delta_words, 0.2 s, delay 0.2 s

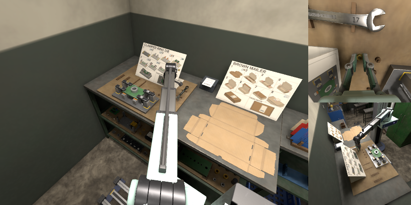R 115 760 899, 0 100 0, -45 0 -89, 16. Base. Camera 792, 0 70 72, 100 0 0

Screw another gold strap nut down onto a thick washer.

R left 1 up 16 near 1 ccw 3 close 8 B500500500
